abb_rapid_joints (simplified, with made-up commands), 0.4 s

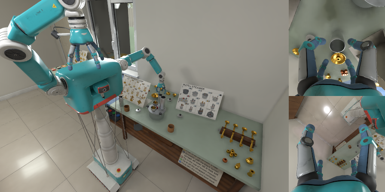R joints 150 56 -106 68 143 -115 -46, 365 -210 787, 0 0 -100, 0 100 0, 126, tips 0 -73 123, 72 0 123, 0 72 123, -72 0 123. L joints 10 101 -62 90 -73 38 -94, 226 662 163, 1 1 -100, 14 -99 -1, 73, tips 0 43 123, 44 0 123, 0 -43 123, -43 0 123. Torso joints 600. Base. Camera 873 -490 970, -51 66 -55, 79 61 0
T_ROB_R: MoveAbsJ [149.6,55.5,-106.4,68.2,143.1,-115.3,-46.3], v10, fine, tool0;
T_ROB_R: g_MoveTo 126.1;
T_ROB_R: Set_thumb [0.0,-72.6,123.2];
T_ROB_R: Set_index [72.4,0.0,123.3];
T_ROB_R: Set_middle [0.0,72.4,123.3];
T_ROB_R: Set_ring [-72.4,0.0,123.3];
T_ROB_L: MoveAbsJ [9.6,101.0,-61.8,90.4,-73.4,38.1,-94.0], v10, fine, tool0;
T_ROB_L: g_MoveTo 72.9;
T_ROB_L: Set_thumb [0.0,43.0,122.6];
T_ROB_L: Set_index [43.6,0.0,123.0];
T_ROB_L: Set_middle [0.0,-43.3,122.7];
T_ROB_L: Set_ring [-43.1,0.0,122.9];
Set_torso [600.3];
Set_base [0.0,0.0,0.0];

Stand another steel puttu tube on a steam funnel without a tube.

T_ROB_R: Set_thumb [0.0,-72.5,123.2];
T_ROB_R: Set_index [72.3,0.0,123.3];
T_ROB_R: Set_middle [0.0,72.3,123.3];
T_ROB_R: Set_ring [-72.3,0.0,123.3];
T_ROB_L: MoveAbsJ [9.2,94.2,-62.8,84.9,-76.5,36.5,-94.0], v150, fine, tool0;
T_ROB_L: g_MoveTo 69.2;
T_ROB_L: Set_thumb [0.0,42.2,122.7];
T_ROB_L: Set_index [42.0,0.0,123.0];
T_ROB_L: Set_middle [0.0,-41.8,122.8];
T_ROB_L: Set_ring [-41.8,0.0,122.9];
